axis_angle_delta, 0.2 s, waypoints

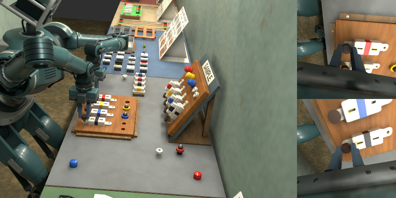R 301 -136 858, 0 0 -100, 100 5 0, 22. L 273 72 861, 0 0 -100, 100 -2 0, 22. Base. Camera 696 -1318 1595, -10 88 -46, 98 15 8

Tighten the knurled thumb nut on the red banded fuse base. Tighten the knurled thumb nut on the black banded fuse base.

right position: 0.0 0.1 0.0; rotation: 0.00 0.00 1.00 13.0; gripper: 3.2
left position: 0.0 0.0 -0.2; rotation: 0.00 0.00 1.00 12.5; gripper: 3.7
base: 0.0 0.0 0.0
